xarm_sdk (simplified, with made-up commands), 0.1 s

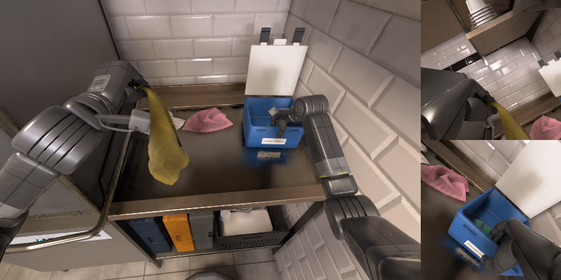R 592 -333 962, 0 0 -100, 100 -2 0, 35, tips 16 22 124, 21 72 126, 4 72 125, -13 72 122, -27 74 109. L 468 110 1252, 71 -24 -66, -68 -1 -73, 0, tips 15 -41 125, 22 -52 126, 3 -50 126, -12 -47 122, -28 -49 109. Base. Head -6 46. Camera 73 -8 1476, 69 -7 -72, -10 -100 0
right.set_servo_cartesian([591.6, -332.6, 962.3, 179.9, 0.1, 89.0])
right.set_gripper_position(312)
right.move_thumb(15.6, 21.6, 124.1)
right.move_index(21.3, 71.8, 125.6)
right.move_middle(3.8, 72.0, 125.0)
right.move_ring(-12.8, 72.4, 121.7)
right.move_little(-27.3, 74.4, 109.2)
left.set_servo_cartesian([467.8, 109.7, 1251.5, -132.0, -9.8, -100.3])
left.set_gripper_position(0)
left.move_thumb(14.7, -40.8, 125.3)
left.move_index(22.1, -52.2, 126.3)
left.move_middle(3.2, -50.2, 125.7)
left.move_ring(-12.4, -46.9, 122.0)
left.move_little(-28.0, -48.7, 109.2)
base.move(0.0, 0.0, 0.0)
head.move(-5.6, 45.7)

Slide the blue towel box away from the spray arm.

right.set_servo_cartesian([590.0, -331.3, 973.0, 179.4, -0.9, 89.5])
right.set_gripper_position(335)
right.move_thumb(14.6, 19.6, 124.1)
right.move_index(21.3, 74.8, 125.6)
right.move_middle(3.8, 74.0, 125.0)
right.move_ring(-12.7, 74.4, 121.7)
right.move_little(-27.3, 76.4, 109.3)
left.set_servo_cartesian([467.7, 109.9, 1251.6, -132.0, -9.9, -100.3])
left.move_thumb(19.5, -80.6, 104.0)
left.move_index(18.2, -27.8, 114.6)
left.move_middle(4.8, -39.5, 120.1)
left.move_ring(-12.4, -47.5, 121.9)
left.move_little(-27.9, -48.6, 109.2)
head.move(-5.6, 45.8)
